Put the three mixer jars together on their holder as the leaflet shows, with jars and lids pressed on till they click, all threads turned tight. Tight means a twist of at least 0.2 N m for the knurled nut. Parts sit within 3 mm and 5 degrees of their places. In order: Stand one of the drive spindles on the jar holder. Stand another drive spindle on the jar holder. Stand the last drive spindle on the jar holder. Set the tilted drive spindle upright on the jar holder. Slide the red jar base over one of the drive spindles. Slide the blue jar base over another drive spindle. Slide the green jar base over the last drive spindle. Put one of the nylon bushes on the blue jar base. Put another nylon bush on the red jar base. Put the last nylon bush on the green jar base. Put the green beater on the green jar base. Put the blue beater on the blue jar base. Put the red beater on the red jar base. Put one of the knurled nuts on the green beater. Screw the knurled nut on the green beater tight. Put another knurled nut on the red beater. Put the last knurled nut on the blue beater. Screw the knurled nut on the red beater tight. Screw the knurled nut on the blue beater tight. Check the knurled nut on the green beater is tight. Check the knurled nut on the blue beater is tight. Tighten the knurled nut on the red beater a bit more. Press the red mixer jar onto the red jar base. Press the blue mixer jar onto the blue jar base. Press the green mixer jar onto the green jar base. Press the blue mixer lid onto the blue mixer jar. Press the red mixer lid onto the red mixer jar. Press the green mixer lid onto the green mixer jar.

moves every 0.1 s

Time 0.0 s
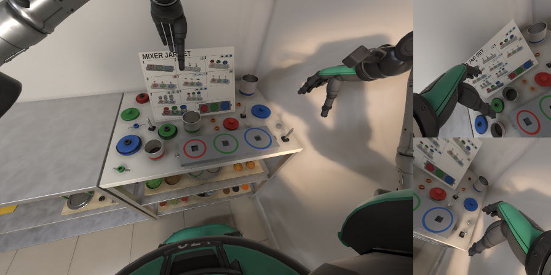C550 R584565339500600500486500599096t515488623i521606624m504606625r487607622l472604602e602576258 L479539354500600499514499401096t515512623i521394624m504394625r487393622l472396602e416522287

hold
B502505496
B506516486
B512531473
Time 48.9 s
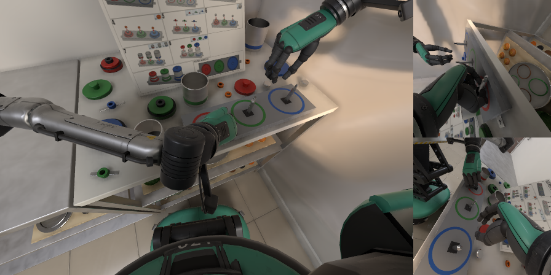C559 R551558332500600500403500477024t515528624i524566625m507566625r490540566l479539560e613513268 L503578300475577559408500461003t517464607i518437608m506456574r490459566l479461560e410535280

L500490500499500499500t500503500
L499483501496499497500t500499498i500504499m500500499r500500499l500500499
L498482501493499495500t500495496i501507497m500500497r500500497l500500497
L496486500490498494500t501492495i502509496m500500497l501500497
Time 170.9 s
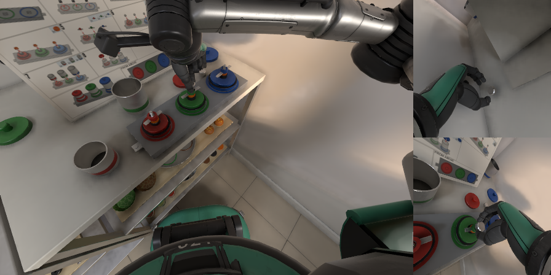C559 R488562326516599504495496600019t514530624i524564625m506564624r490542556l478542551e569518300 L359574355484598513438500422038t515480624i523427625m506427625r490460566l478461560e382528257

R500502500500520499500
hold
R500501500500502500500
hold
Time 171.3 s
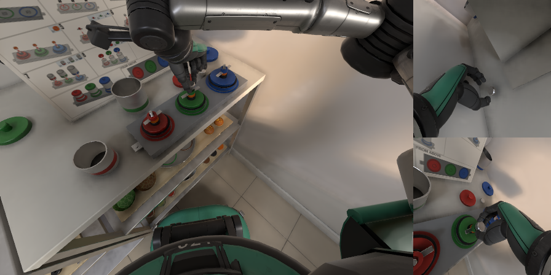C559 R488562326516599502508496600019t515530624i524564625m506564624r490542556l478542551e564516301 L359574355484598513438500422038t515480624i523427625m506427625r490460566l478461560e382528257

Rt503515496i499492498m500494498
R501501500500497500500t501507498i499496499m500497499e503496499
R501500499500493500500t500499500i500501500m500501500
R501500499500493500500t500499500
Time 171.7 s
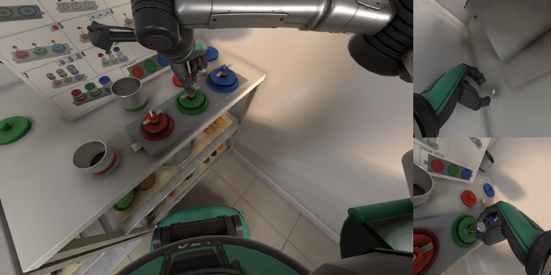C559 R488561326516599503502497600022t515529624i523566625m506565625r490542556l478542551e565515301 L359573355484598513438500422038t515480624i523427625m506427625r490460566l478461560e382528257

R500500500500496500500t500499500i500502500m500502500
R500500500500494500500t500498500i500502500m500502500
R500499499500487499500t500497500i500503500m500504500
R501499499499475499500t500497500m500503500
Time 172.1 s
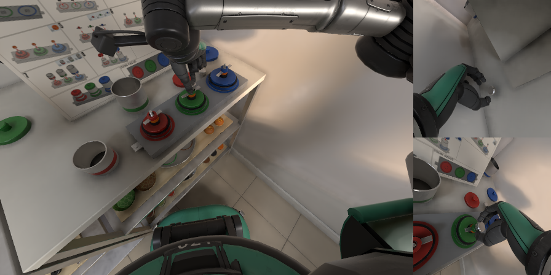C559 R488561326517598505487497599027t515526624i524568625m506568625r490542556l478542551e569515300 L359573355484598513438500422038t515480624i523427625m506427625r490460566l478461560e382528256

R501500499499463499500t500497500r500499502l500499501
R502500499498454498500i500501500r500497503l500500503e540505487
R502500499497449498500i500501500m501501500r500499506l500499504
R502499499496448499500r500499504
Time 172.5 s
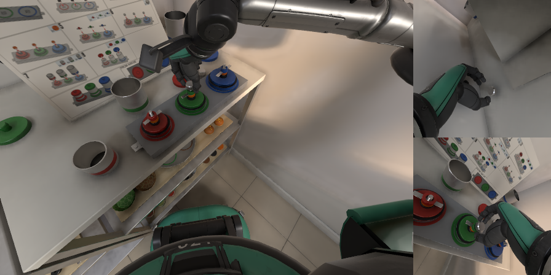C559 R488562326515598511435501576031t515524624i524569625m506569625r490540560l478541554e583518295 L359573355484598513438500422038t515480624i523427625m506427625r490460566l478461560e382528256

R502500500496448499500r500500503l501498505
R501499501496448500500r500500502l501498503e512510494
R501499502495449500500r500500502l501499503
R501499502494449500500r500500502
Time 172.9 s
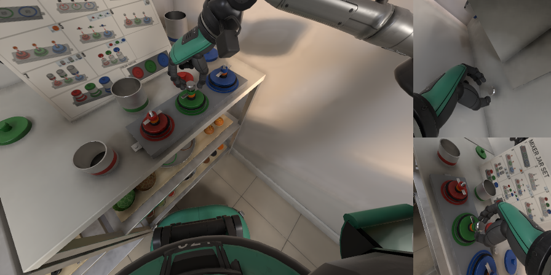C559 R489562326506599513400506502031t515524624i524570625m507570625r490540564l479539559e589522293 L359573355484598513438500422038t515480624i523427625m506427625r490460566l478461560e382528257

R500500501493448500500r500500502
R500499501493448500500r500500502l500500501
R500499501493448500500e458506516
R499500501493449501500
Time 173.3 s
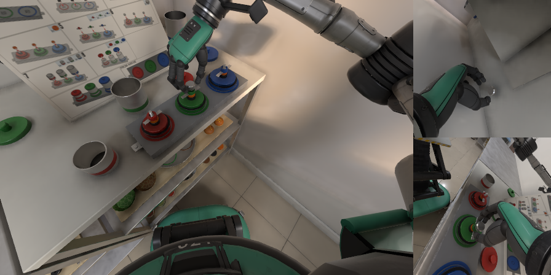C559 R488562326499600506420503440031t515524624i524570625m507570625r490540566l479539560e576527299 L359573355484598513438500422038t515480624i523427625m506427625r490460566l478461560e382528256

R499500502492450500500
R499500501493456500500e448496508
R499499500495466500500
R500499500497480499500e474491501
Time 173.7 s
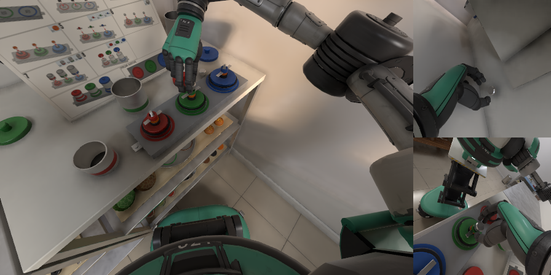C559 R488562326497600493475493404031t515524624i524570625m507570625r490540566l479539560e556527302 L359574355484598513438500422038t515480624i523427625m506427625r490460566l478461560e382528256

R501500500499492499500
hold
hold
hold
hold
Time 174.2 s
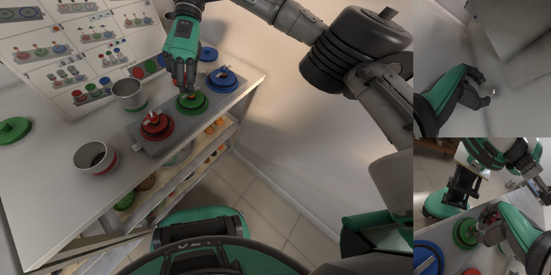C559 R488562327498600493478493403031t515524624i524570625m507570625r490540566l479539560e553526303 L359574355484598513438500422038t515480624i523427625m506427625r490460566l478461560e382528257

R499499500t500503500i500497500m500498500
R499499499500502500500t500504500i500496500m500492500
Rt500504500i500496500m500491500
R501500500500503500500t500504500i500496500m500496500
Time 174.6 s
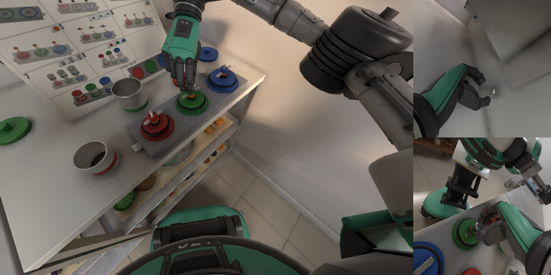C559 R488562327498600493476493403023t515527624i524566625m507563625r490540566l479539560e553526303 L359574355484598513438500422038t515480624i523427625m506427625r490460566l478461560e382528257

R500500500500511500500t500499500i500496500m500501500
R500501500501522500500i500498500
R501501500501534500500t501507498i500498499m500496499r500500499l500500499e540504496
R502501499500544500500t502514497i499496498m499493498r500500497l501500497
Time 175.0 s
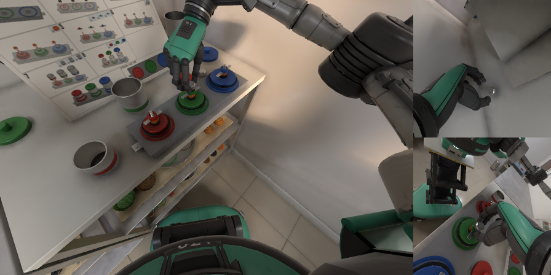C559 R488562327497600495442494419021t514528624i524564625m507563625r490540565l479539559e563527302 L359574355484598513438500422038t515480624i523427625m506427625r490460566l478461560e382528257

R502500499500550500500t502519495i499492497m499491497
R501499499500552501500i498491498r500500497l501500497e553498483
R500500498500552501500m500492497r500500497l501500497
R500500498500551501500r500500497
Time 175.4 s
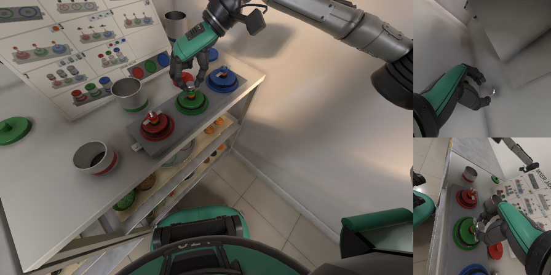C559 R488562327494600499402494481019t514529624i523563625m506562625r490540561l479539555e584526295 L359573355484598513438500422038t515480624i523427625m506427625r490460566l478461560e382528257

R499500499500549501500m500492497r500500497l500500498
R499500499500547501500r500501497l500500498e520481487
R499500499500545500500
R499500498500545500500r500501498l500501498e502491498
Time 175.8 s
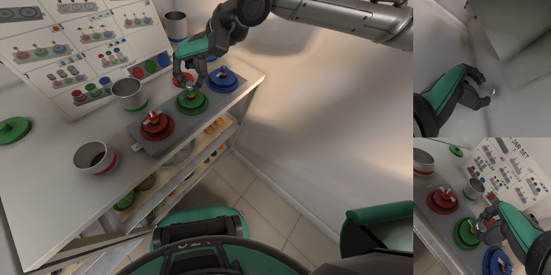C559 R488562326495600503411494546019t514529624i523563625m506562625r490540558l479539553e593520290 L359574355484598513438500422038t515480624i523427625m506427625r490460566l478461560e382528257

R499501499500547500500
R499501500501549500500
R499500500501551500500t504517495i499492497r499501499l500501499
R499500500500551500500
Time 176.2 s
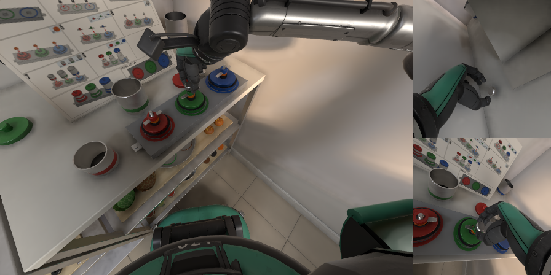C559 R488562326497600506463493592019t514529624i524563625m506562625r490541557l478541551e587518293 L359574355484598513438500422038t515480624i523427625m506427625r490460566l478461560e382528257

R499500501500546499500e458487517
R499500501501536499500r500502499l500501500
R500500500501524499500
R500500500500511499500
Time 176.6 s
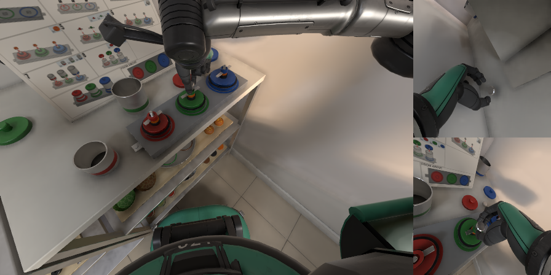C559 R488562326500600508507492599019t514529624i524563625m506562625r490543556l478542551e573514299 L359574355484598513438500422038t515480624i523427625m506427625r490460566l478461560e382528257

hold
Rt503511497i499495499m500494498
hold
hold
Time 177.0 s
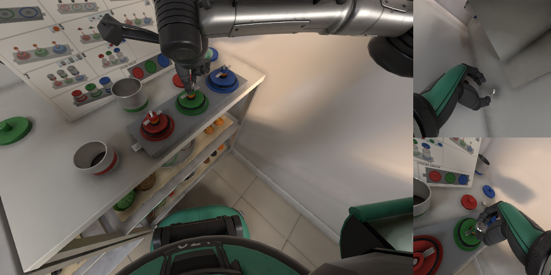C559 R488562326500600507507493599020t514529624i524564625m506562625r490543556l478542551e572514299 L359574355484598513438500422038t515480624i523427625m506427625r490460566l478461560e382528257

R501500499t502509498i499495499m500495498
R503500499500498500500t501504499i500498499m500498499
Rt500499500i500501500m500501500
R501500500500498500500t500499500
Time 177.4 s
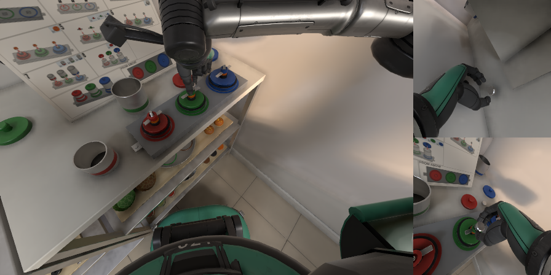C559 R488562326500600507505493600022t514527624i524565625m506563625r490543556l478542551e573514299 L359574355484598513438500422038t515480624i523427625m506427625r490460566l478461560e382528257

R500500500500492500500t500498500i500502500m500502500e507497497
R500500500500484500500t500498500i500502500m500502500
R501500500500471500500t500496500i500504500m500504500
R501500500500459500500t500497500m500504500
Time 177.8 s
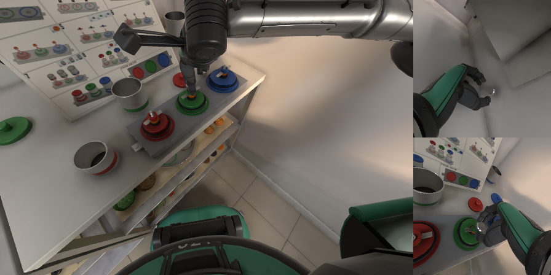C559 R488562326499600507474493596029t514524624i524568625m506567625r490543556l478542551e580515296 L359574355484598513438500422038t515480624i523427625m506427625r490460566l478461560e382528257

R501499500499451500500t500499500m500504500r500499501l500500501e539510482
R501499500499448500500i500501500r500498504l501498503
R500499501500450501500t501500500r500499503l500499503
R500499501500452502500i500501500r500499506l501498505
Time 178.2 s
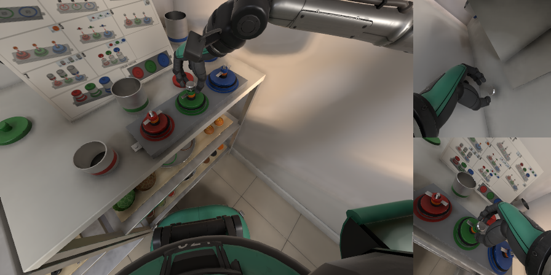C559 R488562326495600504417494555031t515524624i524570625m506570625r490541559l478540554e593519290 L359574355484598513438500422038t515480624i523427625m506427625r490460566l478461560e382528257

R500498501500453501500l500500503
R500499501500454501500r500500504l500500503
R499500501499453501500r500500502l500500502
R499500501499450500500r500500502
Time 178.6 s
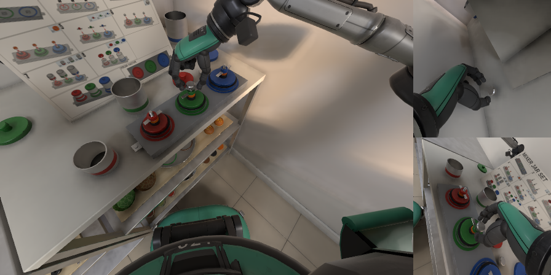C559 R488562326494600499401494490032t515524624i524570625m506570625r490541564l478540558e590525292 L359574355484598513438500422038t515480624i523427625m506427625r490460566l478461560e382528257

R499499501500447500500
R499499500500446501500l501500501e452505519
R499500500500447500500r500499501
R499499500500448500500
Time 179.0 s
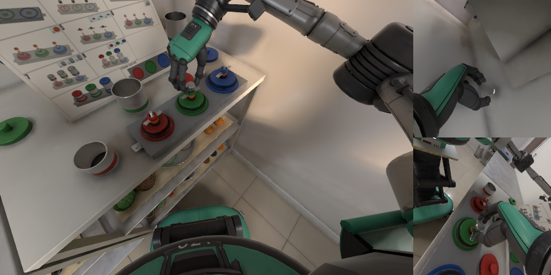C559 R488562327495600494436493424032t515524624i524570625m506570625r490540566l479540559e571529300 L359574355484598513438500422038t515480624i523427625m506427625r490460566l478461560e382528257

R499500500500454499500l500499501
R499500500500464499500e458491505
R500500500501476499500
R501499500501488499500
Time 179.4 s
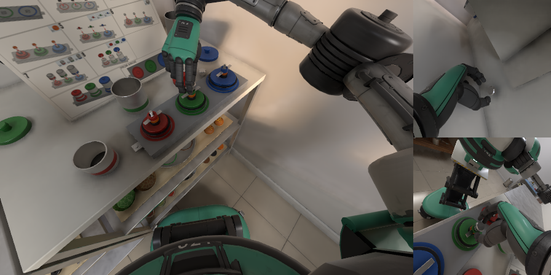C559 R488562326498600492477492403032t515524624i524570625m506570625r490540566l479539560e554526302 L359574355484598512438500422038t515480624i523427625m506427625r490460566l478461560e382528256

hold
hold
hold
hold
R500499500501502500500t500501500i500498500m500498500
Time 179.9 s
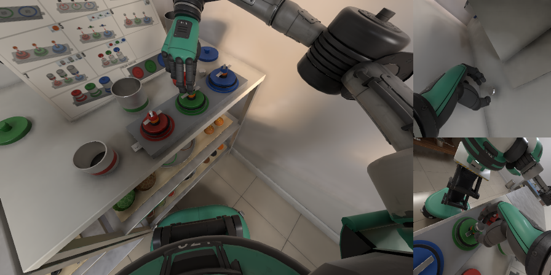C559 R488562326499600493478493403032t515524624i524570625m506570625r490540566l479539560e552526303 L359574355484598513438500422038t515480624i523427625m506427625r490460566l478461560e382528256

R501498500t500507500i500495500m500495500
Rt500504500i500495500
R500499499500502500500t500504500i500495500m500495500
R500500499500511500500t500499500i500495500m500495500
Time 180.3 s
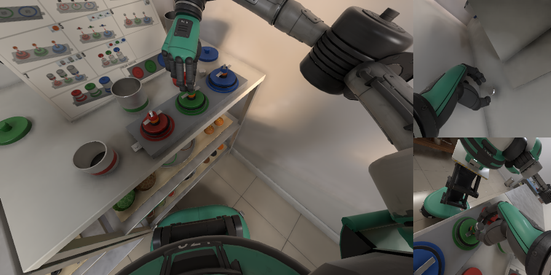C559 R488562326499600494474493404023t515527624i524565626m506564625r490540566l479539560e554526303 L359574355484598513438500422038t515480624i523427625m506427625r490460566l478461560e382528256

R500501499500522500500t500504499i499498499m500499499l500500499
R501502500500535500500t501512497i499496498m500497498r500500498l501501498e539505496
R502501500500545501500t503519495i499494498m500495497r500500497l501500497
R502501499500550501500i499492498m499494498r500500497l501501497
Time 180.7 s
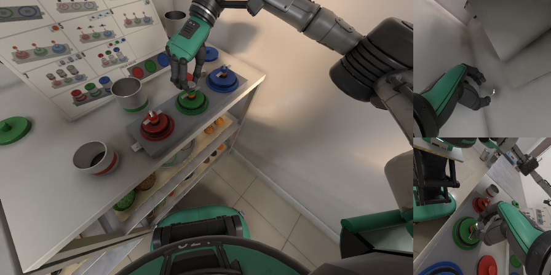C559 R488562327496600495434494425020t514530624i524565625m506563624r490540564l479539558e568528301 L359574355484598513438500422038t515480624i523427625m506427625r490460566l478461560e382528256

R501500498500551501500t504517495i498490498m499493498r500500497e553500483
R500500498500552501500i498490497r500500497l501500498
R500501498500552501500i498490497r500500497l500500498
R500501498500550501500r500500497l500500498e532485482
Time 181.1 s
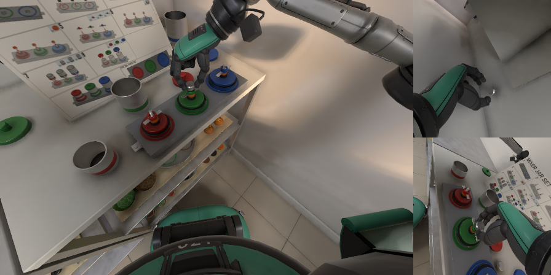C559 R488562327494600500400494499018t514530624i524565625m506562624r490540560l479540555e588526293 L359573355484598513438500422038t515480624i523427625m506427625r490460566l478461560e382528257

R500501498500548500500
R500501498500547500500r500501497l500501498
R500501498501546500500e503494498
R500502499501547500500
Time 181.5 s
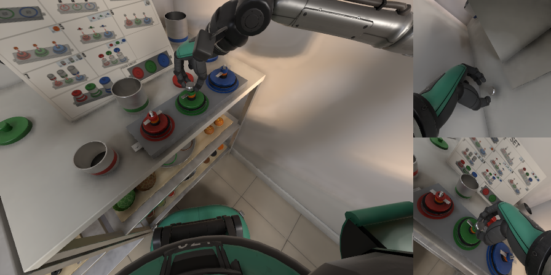C559 R489562326495600504422494562018t514530624i524565625m506562625r490541557l479541552e594521289 L359574355484598513438500422038t515480624i523427625m506427625r490460566l478461560e382528257

R499501500501549500500r499501499l500501498
R499501500501551500500
R499501500501551500500
R499501500500544500500r500502499e458489517
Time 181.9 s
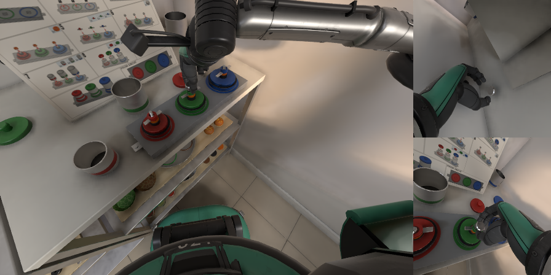C559 R489562326497600507474493596018t514530624i524565625m506562624r490541557l478542551e583519296 L359574355484598513438500422038t515480624i523427625m506427625r490460566l478461560e382528257

R499501501500534499500
R499501501501522499500
R500501500501511499500
R500501500
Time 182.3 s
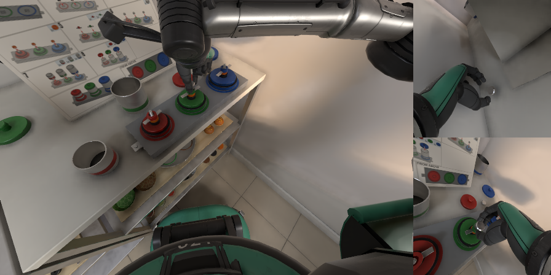C559 R488562326500600508508492599018t514530624i524565625m506562625r490543556l478542551e573516299 L359573355484598513438500422038t515480624i523427625m506427625r490460566l478461560e382528256

hold
hold
R501501500500499499500t502508498i499495499m500497499
R502500499500498500500t501500500i500499500m500499500
Rt500499500i500501500m500501500
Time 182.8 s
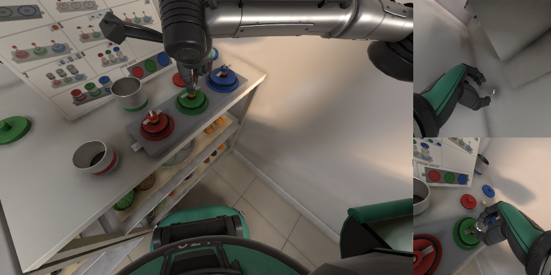C559 R489562326499600508507492599021t514529624i524565626m506563625r490543556l478542551e573516299 L359573355484598513438500422038t515480624i523427625m506427625r490460566l478461560e382528256

R501500500501498500500t500499500i500502500m500502500e502498499
R500500500501492500500t500499500i500502500m500502500e508498497
R501500500500483499500t500498500i500503500m500503500
R501500500500470499500t500496500i500503500m500504500
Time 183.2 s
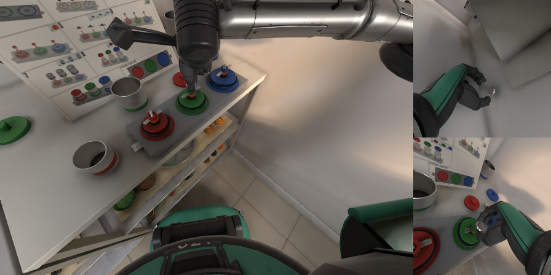C559 R489562326499600508495492600024t514527624i524568626m506565625r490543556l478542551e577516297 L359573355484598513438500422038t515480624i523427625m506427625r490460566l478461560e382528256

R501500500500459500500t500497500e540507483
R502500500500451501500m500503500r500499502l500499501
R502499500500448501500t501499500r500498504l500499503
R501499501500450500500r500499503l501498506
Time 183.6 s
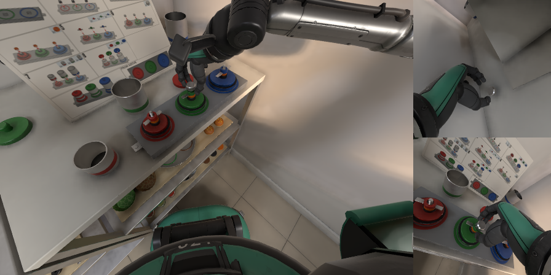C559 R489563326495600505428493569031t514524624i524570626m506569625r490541559l478540553e592520290 L359574355484598513438500422038t515480624i523427625m506427625r490460566l478461560e382528257

R499499502500454501500m501501500r500499506e510506494
R499499502500455501500
R499499502500454501500r500500503l500500502
R499499501500453500500r500500502l500500502
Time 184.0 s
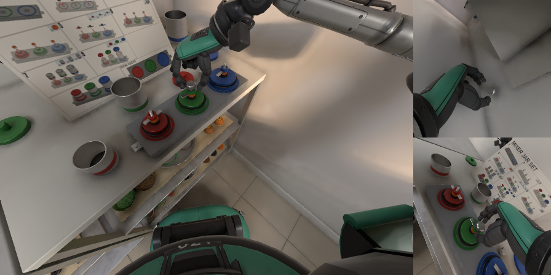C559 R489562326493600500401493510031t515524624i524570626m506570625r490541564l478539557e593523290 L359573355484598513438500422038t515480624i523427625m506427625r490460566l478461560e382528256

R499499501500450500500r500500502
R498499501500447500500l500500502
R498500501500446500500r500500501e451504520
R498500500501447500500
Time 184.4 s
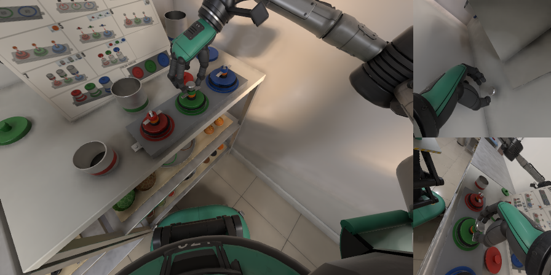C559 R488562326494600496416492447031t515524624i524570626m507570625r490541565l478539559e578529298 L359574355484598512438500422038t515480624i523427625m506427625r490460566l478461560e382528256

R499499500501448500500
R499500500501452499500l501500500e446493510
R499500500501462498500
R500499500501474498500
